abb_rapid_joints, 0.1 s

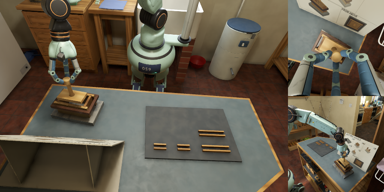R joints 37 19 92 21 48 47, 472 -306 201, 31 -2 -95, -10 -99 -1, 24, tips 0 -19 146, 19 11 146, -17 9 146. Torso joints 234. Base. Camera 944 25 655, -68 -4 -73, -9 100 3
MoveAbsJ [37.4,19.1,92.1,20.9,47.7,47.4], vmax, fine, tool0;
g_MoveTo 23.8;
Set_thumb [0.0,-19.3,146.2];
Set_index [18.6,10.7,145.9];
Set_middle [-16.5,9.2,145.8];
Set_torso [233.8];
Set_base [0.0,0.0,0.0];

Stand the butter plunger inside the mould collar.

MoveAbsJ [37.1,19.3,91.9,19.9,48.0,48.0], vmax, fine, tool0;
g_MoveTo 8.8;
Set_thumb [0.0,-5.1,139.7];
Set_index [1.4,-1.4,136.8];
Set_middle [-0.5,0.6,137.4];
Set_base [-0.2,0.2,0.0];
